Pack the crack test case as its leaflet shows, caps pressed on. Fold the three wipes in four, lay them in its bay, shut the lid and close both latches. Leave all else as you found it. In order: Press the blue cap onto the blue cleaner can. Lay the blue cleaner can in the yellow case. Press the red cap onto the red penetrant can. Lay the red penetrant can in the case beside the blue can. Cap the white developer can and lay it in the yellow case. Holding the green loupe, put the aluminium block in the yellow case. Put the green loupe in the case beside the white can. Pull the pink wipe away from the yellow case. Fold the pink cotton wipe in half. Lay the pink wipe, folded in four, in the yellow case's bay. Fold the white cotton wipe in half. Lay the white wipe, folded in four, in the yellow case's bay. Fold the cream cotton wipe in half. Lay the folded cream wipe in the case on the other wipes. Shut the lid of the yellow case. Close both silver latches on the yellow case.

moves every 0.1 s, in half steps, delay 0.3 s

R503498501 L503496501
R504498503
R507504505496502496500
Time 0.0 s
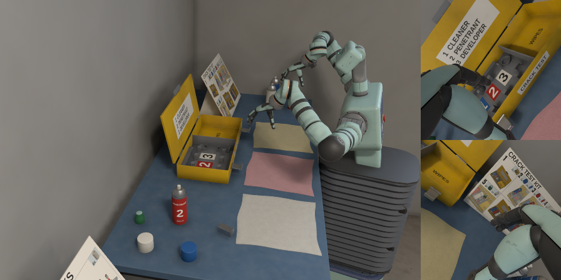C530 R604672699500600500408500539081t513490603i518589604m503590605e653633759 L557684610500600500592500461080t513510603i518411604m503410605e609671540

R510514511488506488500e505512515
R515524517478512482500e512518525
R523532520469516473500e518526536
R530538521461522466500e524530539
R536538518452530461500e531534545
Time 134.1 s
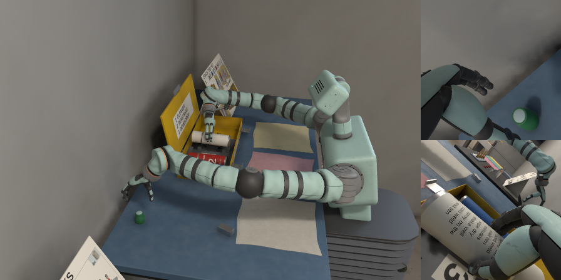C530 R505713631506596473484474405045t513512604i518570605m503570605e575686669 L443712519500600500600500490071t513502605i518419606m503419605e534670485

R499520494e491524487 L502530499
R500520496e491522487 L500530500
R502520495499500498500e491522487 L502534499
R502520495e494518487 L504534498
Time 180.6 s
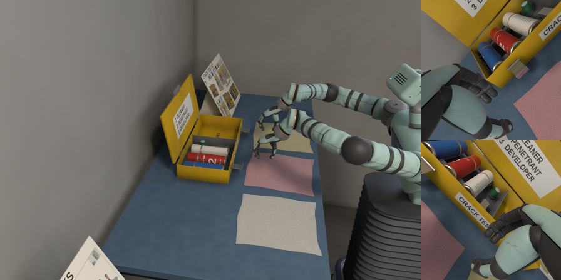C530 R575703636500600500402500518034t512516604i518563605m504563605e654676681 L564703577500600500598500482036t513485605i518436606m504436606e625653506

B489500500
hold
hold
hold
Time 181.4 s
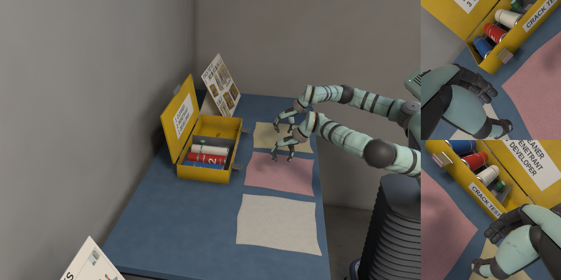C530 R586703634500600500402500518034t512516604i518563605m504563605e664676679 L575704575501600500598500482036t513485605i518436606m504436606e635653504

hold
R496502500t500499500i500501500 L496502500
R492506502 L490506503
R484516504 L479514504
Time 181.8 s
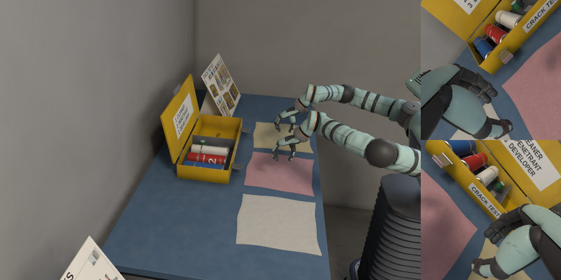C530 R587703634500600500402500518034t512516604i518563605m504563605e664676679 L576703575500600500598500482036t513485605i518436606m504436606e635653504

R471526505 L468524507
R457538508 L453536510
R448546508 L443546511
R448550508 L440548510
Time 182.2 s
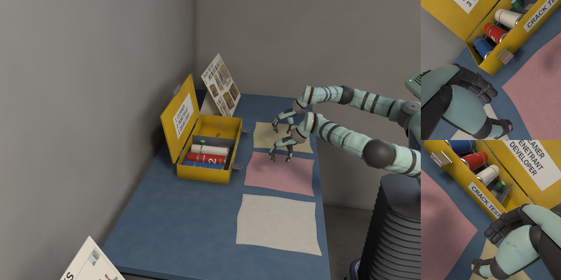C530 R583706634500600500402500518035t512516604i518564605m504563605e662679677 L572706576500600500598500482036t513485605i518436606m504436606e633657507

R454548507 L445548510
R461546506 L453546510
R465546506 L462546508
R471546505 L467546505
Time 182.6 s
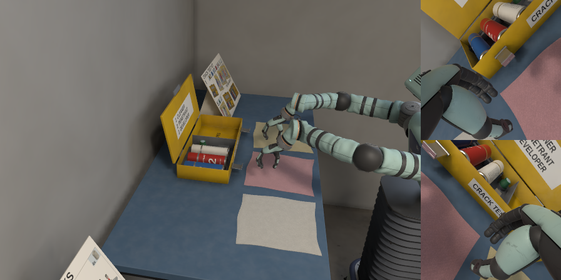C530 R572717636501600500402501518035t512516604i518564605m504563605e658685670 L559717578501600500598499482036t513485605i518436606m504436606e629667517

R478544504 L473546504
R484536504 L481538503
R489526501 L489528501
R496516500 L496516500
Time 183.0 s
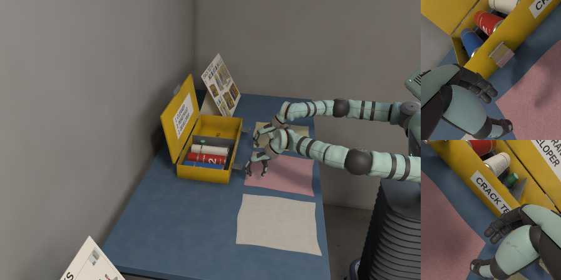C530 R564728638501600500402501518035t512516604i518564605m504563605e655690663 L550728580501600500598499482036t513485605i518436606m504436606e628676526

R500508500 L500508500
R502502499
hold
hold
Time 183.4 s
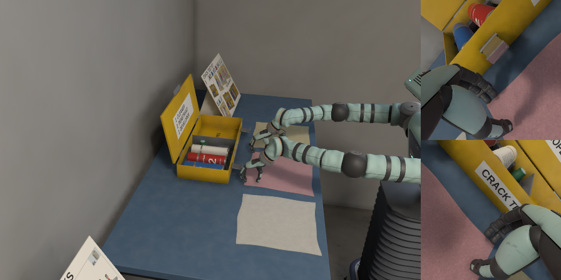C530 R561734638500600500402500518035t512516604i518564605m504563605e655692660 L547734580501600500598499482036t513485605i518436606m504436606e628680529

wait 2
L505496497
R504494500 L507496496
hold
R506496499
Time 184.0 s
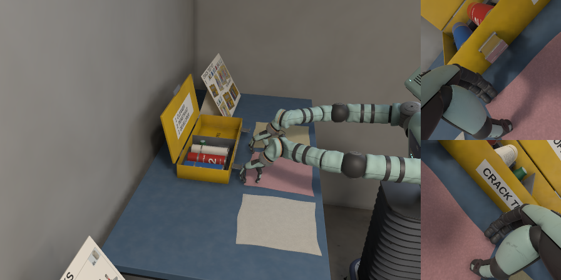C530 R561734638500600500402500518035t512516604i518564605m504563605e654692660 L547734580500600500598500482036t513485605i518436606m504436606e628680529

hold
hold
L506498499
R504498500 L506500499
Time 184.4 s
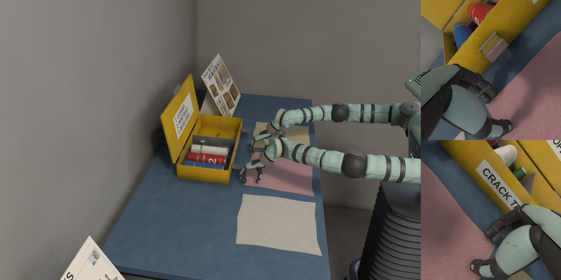C530 R561734638500600500402500518035t512516604i518564605m504563605e655692660 L547734580500600500598500482036t513485605i518436606m504436606e628680529

R504500500 L504502498
L504502498
R504500498 L506502499
L505504497
hold
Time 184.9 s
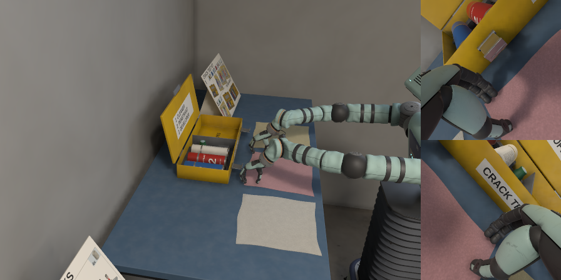C530 R561735638500600500402500518035t512516604i518564605m504563605e655692660 L547735580500600500598500482036t513485605i518436606m504436605e628681529

R503500501 Li500501500
Lm499500500
R502498499
Rm500501500 Li500501499
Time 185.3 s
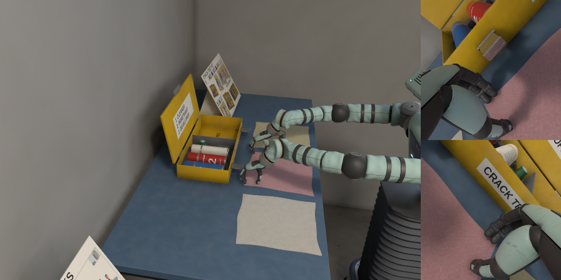C530 R561735638500600500402500518035t512516604i518564605m504563605e655692660 L547735580500600501598500482036t513485605i518436606m504436605e628681529

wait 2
Lm500499500
R504500498
L504504498i500500501
Rm499501500 Lt499501500
R502500499
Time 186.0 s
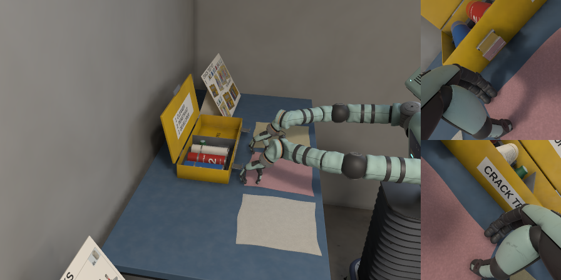C530 R561735638500600500402500518035t512516604i518564605m504563605e655693660 L547735580500600500598500482035t513485604i518437605m503436605e628681529

hold
Rt500504500i500496500m500496500 Lt500495500i500505500m500504500
hold
Ri500496500m500496500 Li500505500m500504500
R502502499t500504500i500496500m500496500 Lt500495500i500505500m500504500
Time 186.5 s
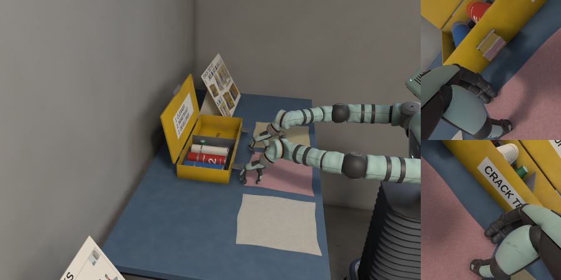C530 R561735638500600500402500518035t512516604i517563605m503563605e655693660 L547735580500600501598500482035t513485604i517437605m503437605e628681529

Ri500496500m500496500 L504502498i500505500m500504500
R503500501t500503500i500496500m500496500 Lt500496500i500505500m500504500
Rt500504500i500496500m500496500 L504504500t500495500i500505500m500504500
Ri500496500m500496500 Lt500495500i500505500m500504500
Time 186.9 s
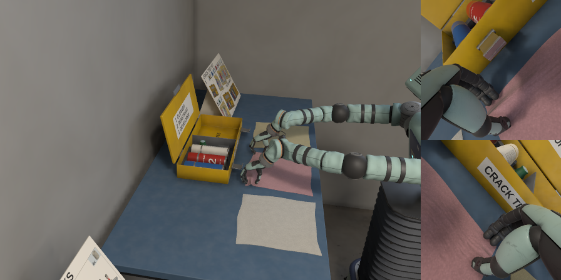C530 R561735638500600500402500518026t512520604i517559605m503558605e655693660 L547735580500600501598500482025t513480605i517443605m503442605e628681529

Rt500504500i500496500m500496500 Lt500495500i500505500m500504500
Rt500504500i500496500m500496500 Lt500495500i500506500m500504501
R502502499t500504500i500496500m500496500 Lt500495500i500506500m500504501
Rt500504500i500496500m500496500 Lt500495500i500506500m500505500
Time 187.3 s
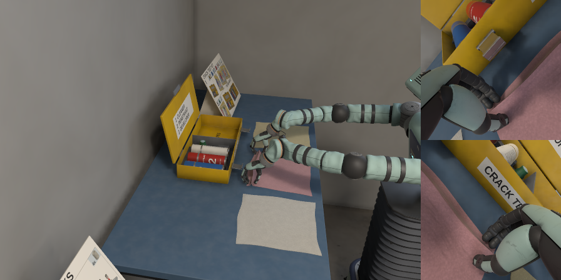C530 R561735638500600500402500518018t512523604i517554605m503553605e655693660 L547735580500600501598500482015t513476605i517448605m503447605e628681529

Rt500504500i500496500m500496500 Lt500494500i500506500m500506500
R503502501t501504500i500496500m500496500 Lt500494500i500506500m500505500
Rt501504500i500496500m500496500 L502504499t500494500i500507499m500505500
Rt500505500i500496500m500496500 Lt500492500i500507498m500506500
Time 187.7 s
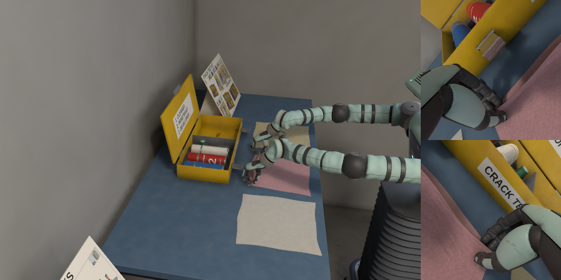C530 R561735638500600500402500518009t512527604i517550605m503548605e655693660 L547735580500600501598500482005t513471605i517454606m503452605e628681529

Ri500495500m500495500 Lt500497499m500506500
Rt500505500i500495500m500495500 Lt500496498i500503499
Rt500506500i500494499m500495500 L504504498t501481494i498511496m501505497
Ri500494499m500495500 Lt503469487i497518491m501508494
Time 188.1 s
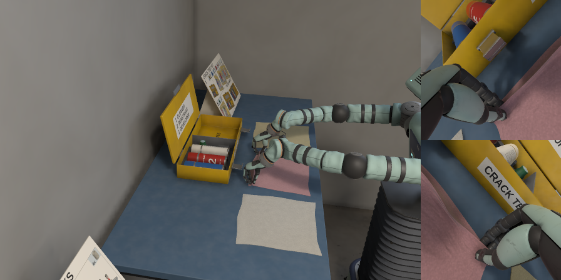C530 R561735638500600500402500518002t513530605i517546606m503544605e655693660 L547735580500600500598500482000t513469606i518458606m503457606e628681530

Rt501510497i500493498m501496499 Lt505460480i497523487m501510493
Rt502524490i498485493m501492495
Rt504535482i497478488m502488493 L502504499
R503502501t504537480i496477487m501487492
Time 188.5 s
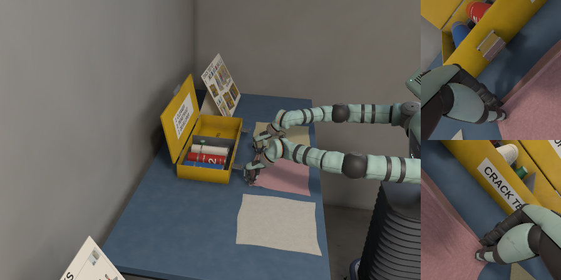C530 R561735638500600500402500518000t513530606i518543606m503541606e655693660 L548735580500600500598500482000t513469606i518458605m503460605e628681529

Rt504535481m502489494
hold
hold
hold
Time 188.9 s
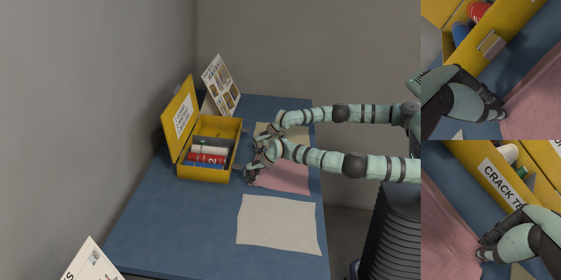C530 R561735638500600500402500518000t513533605i518542606m503539605e655693660 L547735580500600500598500482000t513469606i518458605m504460605e628681529

R504500500 L505500497
R506494499 L508496498
R511486499501500502500 L512486496499500503500
R516476496500500504500 L518476496500500504500
R526466494500500504500 L526464494501502506500
R530460494501500506500 L530458492501502506500
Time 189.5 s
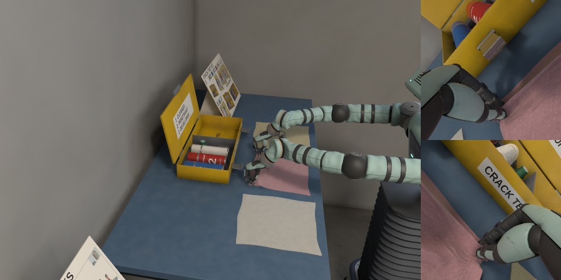C530 R562735638500600500402500518000t513533605i518542606m503539605e655692662 L548735580500600500598500482000t513469606i518458605m504460605e628680527

R530458494501500506500 L532460493501500506500
R530462494500500504500 L532464493501500506500
R532464493501500506500 L533464490501500506500
R534466492501500506500 L535466489501500506500
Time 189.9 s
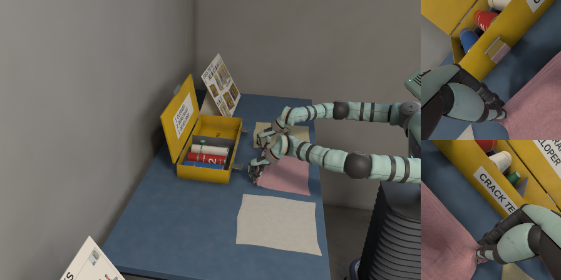C530 R566728637495600501402495518000t513533605i518542605m503539605e658691669 L553727579495600501598505482000t513469606i518458605m504460605e628673518

R536468491501500506500 L536466491501500506500
R536470491502500508500 L538470492501500506500
R538474492502500508500 L539472489501500506500e511476472
R540476491501500506500 L539474489502500508500e510478475
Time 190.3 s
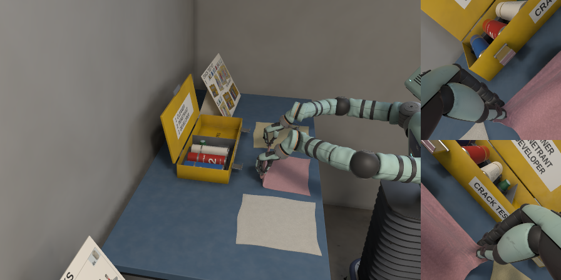C530 R573720635490599502402490518000t513533605i518541605m503539605e661688675 L560720577489599501598511482000t513468606i518458605m504460605e630667510

R536478491501500506500 L536480491501500506500e509486478
R528484493501500506500 L530484492502500504500e505494484
R518488496 L520490495501500502500e503498492
R513492498 L512494496e501500497
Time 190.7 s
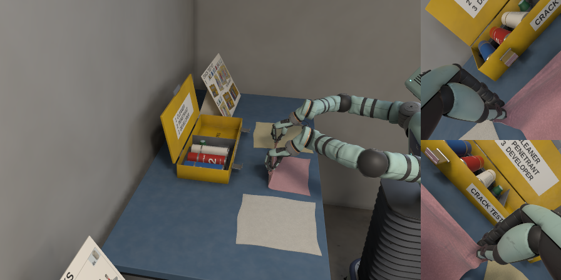C530 R581715633484599503403484518000t512533605i518541605m503539605e665687680 L568715575483598503597517482000t514468606i518458605m504460604e633662503

R506494499500500500500 L506494499500500500500e499500503
Le498500505
hold
hold
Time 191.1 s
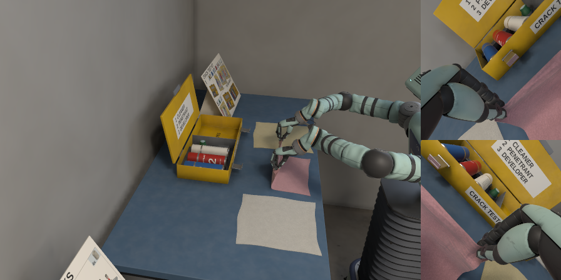C530 R584713633481598503403481518000t512533605i518541605m503539605e666686682 L571713574481598503597519482000t514468606i518458605m504461604e633661501

hold
hold
R502498499 L502500499
R502500499 L500500500
hold
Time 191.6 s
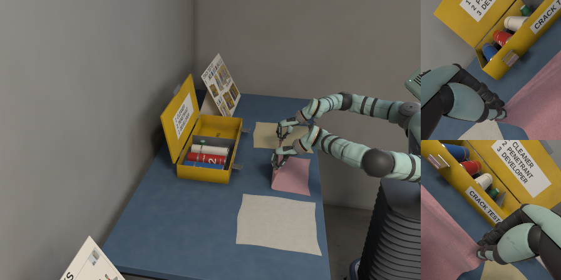C530 R584713633481598503403481518000t512533605i518541605m503539605e666687682 L571713574481598503597519482000t514468606i518458605m504461604e633660501

hold
hold
R506498499501500502500 L506498499501500502500
R510500497 L512500496
R518502496502500504500 L520504495500500504500
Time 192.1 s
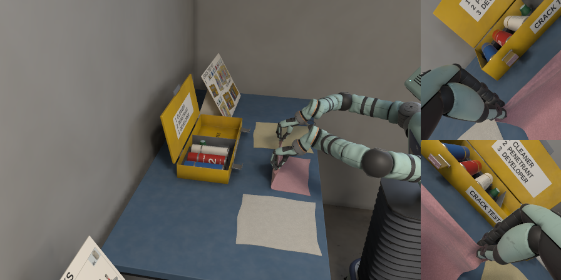C530 R584713633481598503403481518000t512533605i518541605m503539605e666687682 L571713574482598503597519482000t514468606i518458605m504461604e633660501

R526504494501500506500 L526506494501500506500
R534508492502500508500 L534508492502500508500
R540514491502500508500e513508513 L539512489502500508500
R539518489502500508500 L541518489502500508500
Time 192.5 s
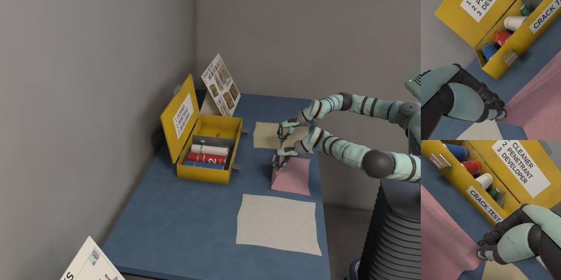C530 R586714632479598504404479518000t512533605i518541605m503539605e667688683 L573714574479598504596521482000t514468606i518458605m504461604e634661499

R539520489502500508500 L539522489502500508500
R536524491501500506500 L536524491502500508500
R534526492501500506500 L534526492501500506500
R532530493503500505500 L532530493501500506500
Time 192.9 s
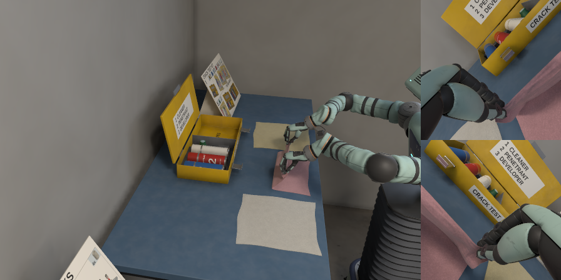C530 R594718630473596505406472517000t512533605i518541605m503539605e670690686 L581718572473596505594528482000t514468606i518458605m504461604e635662495

R530530494503500505500 L532532493501500506500
R530532492501500506500 L530532494501500506500
R528534493501500506500 L528534493501500506500
R522528496 L523530493500500504500e496518504
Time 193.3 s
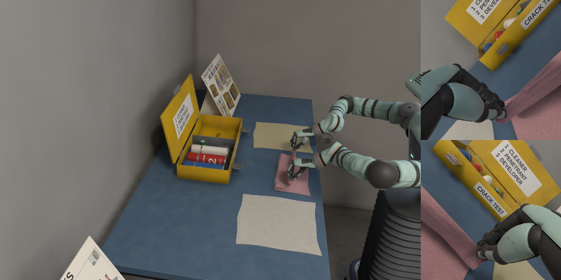C530 R601725628468594506407467517000t512533605i518541605m503539605e673695688 L588725570467594506593533483000t514468606i518458605m504461604e635667493

R516520496501500502500 L518522496
R512514496501500502500 L513514498499500503500
R508508498501500502500 L508506498
hold
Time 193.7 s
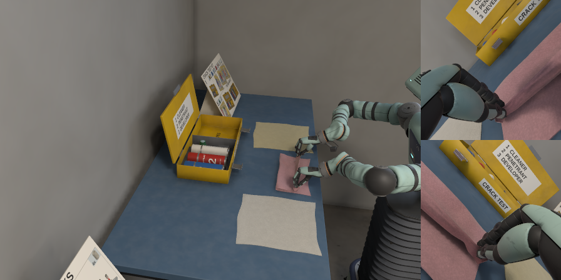C530 R606732627464593507408464517000t512533605i518541605m503539605e675701689 L593732569464593507591537483000t514468606i518458605m504461604e634671492

L502498499
R502498499
hold
hold
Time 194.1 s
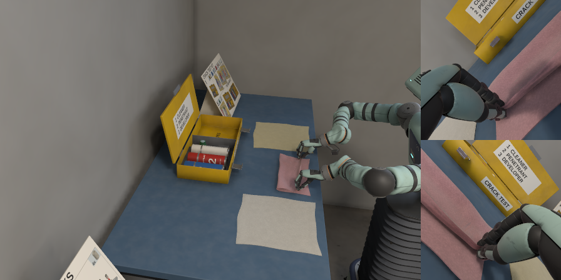C530 R607733627463593507409463517000t512533605i518542605m503539605e675702689 L594734568463593506591538483000t514468606i518458605m504461604e634672493

R504496500t504531483i497480489m501491494 L504496498t503466482i497520489m500506496
R506494499t502514493i499495497m500503498 L506494499t501484492i499506496m499495499
R506492499t501492499i500513500m500517500 L506492499t499508499i500487501m499480502
R506492499t500481499i500520500m500520500 L506492499t499519499i500481500m500477502
Rt500478500i499520500m500518500 Lt499521499i499479499m501480501
Rt500484500i499515500m500513500 Lt500515499i499486499m501489500
R502496499t500494500i499506500m500506500 Lt500505500i499494500m500496500
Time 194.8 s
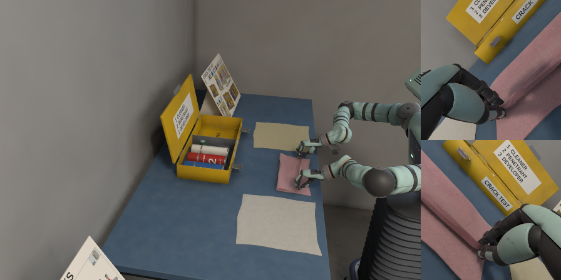C530 R608733627463593507409463517002t513532604i518547605m503548605e675702689 L595733568463593506591538483003t513468604i518453606m503451605e634672492

Ri500501500 Li500499500
Rt500501500
hold
Rt500503500i500498500m500498500 L502496499t500498500i500502500m500502500
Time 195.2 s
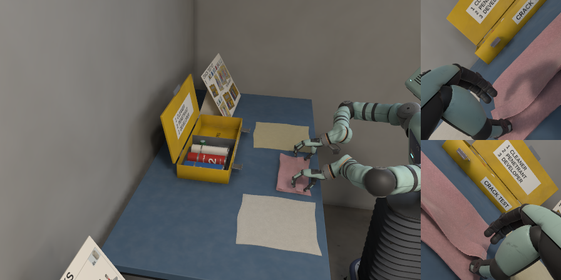C530 R608733627463593507409463517038t513514604i517565605m503563605e675702689 L595733568463593506591538483037t513486604i517436605m504436605e634672492

R502494499t500506500i500496500 L502494499t500494499
R502490499t500502500i500498500e496488502 L502490499t500498500
R502484499499500498500t500506499i500495499m500498499 L501484502501500497500
R500478500499500494500t500499500i500501500m500500501 L499480503499500494500
R492472502498500492500i500501500m500501500 L493474504497498490500t500501500
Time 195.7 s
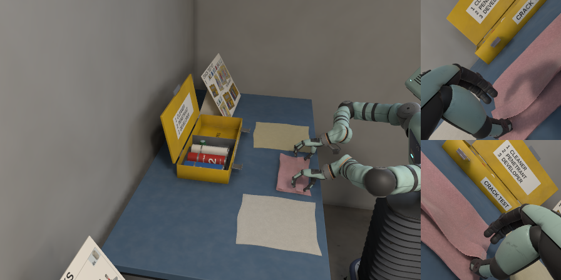C530 R608732627463593507409463517031t513518604i518562606m503562605e675700689 L595732568463593506591538483032t513483604i518438605m503438605e634671492

R483472502496500488500m500501500 L487470506498498487500
R474474502496500484500 L478472509498500483500
R466478503496500479500 L469476513496500479500
R460484504496500478500 L462484514496500478500
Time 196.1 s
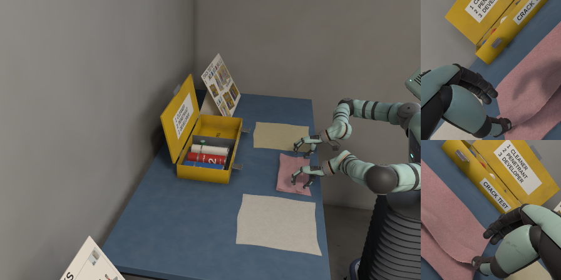C530 R607728627468595506407467517031t513518604i518561605m503562605e673696688 L594728569468595505593532483032t513483605i518438605m503438605e635667492

R458490505496500479500 L461490515498500479500
R459498507496500482500 L461498515499500480500e491494531
R461504506496500482500 L464506513497500481500e488504535
R467512505497500486500 L470512511497500486500e488512530
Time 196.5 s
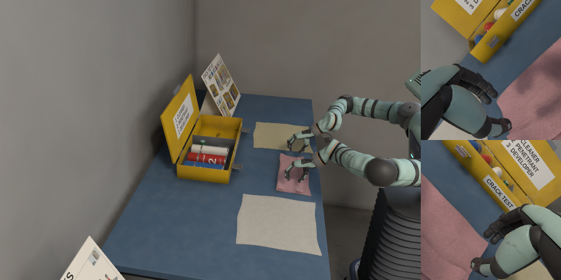C530 R599725628483599503403483518032t513518604i518562605m503562605e669691685 L587725572484599503597517483033t512483605i518438605m503438605e634664497

R475518503497500490500 L475518508497500490500e490516525
R483520502499500494500 L482520504499500494500
R491522500 L490522503500500496500
R496520502499500498500 L496520502
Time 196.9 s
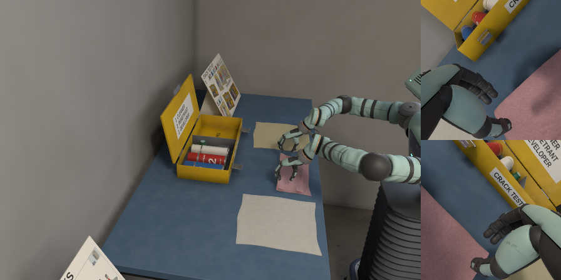C530 R590727629497600501402496518032t513518604i518562605m503562605e665692680 L579727575497600501598503482033t512483605i518438605m503438605e632665503

R498516501 L500516500
R500510500 L502510499
L502504499
R504498498
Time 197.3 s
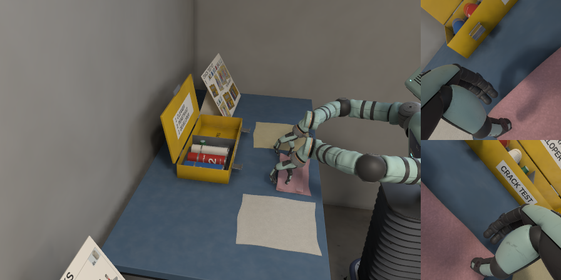C530 R588732629500600500402500518032t513518604i518562605m503562605e664694678 L577732575500600501598500482033t512483605i518438605m503438605e631668505

hold
hold
hold
R503498501 L502498499
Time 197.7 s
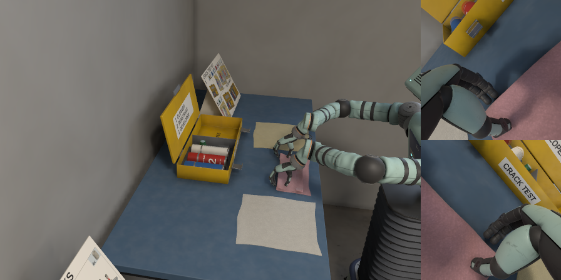C530 R588734629499600500402500518032t513518604i518562605m503562605e664695678 L577734575500600501598500482033t512483605i518438605m503438605e631669505

L502500499
R502500499 L503502501
hold
L502502499
L504502498
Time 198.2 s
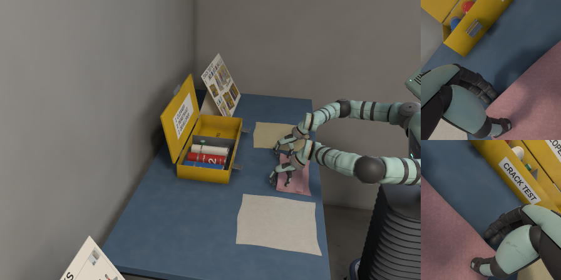C530 R588734629499600500402500518032t513518604i518562605m503562605e665695678 L577734575500600501598500482033t512483605i518438605m503438605e630669505

R503498501 L504502498
L502502499
R502498499 L502504499
L502502499
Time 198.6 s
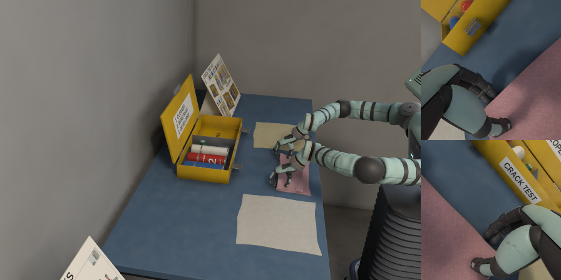C530 R588734629499600500402499518032t513518604i518562605m503562605e665695678 L577735575500600501598500482032t513483604i518438605m503438605e630669505

R502500499
hold
Rt500504500i500495500m500496500 Lt500496500i500504500m500505500
hold
